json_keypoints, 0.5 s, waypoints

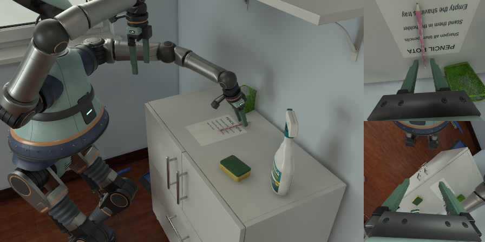R 344 50 342, 0 0 -100, 0 100 0, 80. L 660 309 19, 27 27 -92, -69 72 1, 32. Camera 834 -921 846, -28 78 -56, 94 33 -1
{"right": {"points": [343.9, 49.7, 461.8, 344.0, -0.3, 341.7, 344.1, 99.7, 341.8]}, "left": {"points": [627.7, 276.4, 129.9, 642.1, 327.3, 19.2, 677.9, 290.2, 18.8]}}

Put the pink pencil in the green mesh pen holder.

{"right": {"points": [343.9, 49.6, 461.8, 344.0, -0.4, 341.7, 344.1, 99.6, 341.8]}, "left": {"points": [627.7, 276.2, 125.4, 642.2, 327.2, 14.7, 678.0, 290.1, 14.2]}}
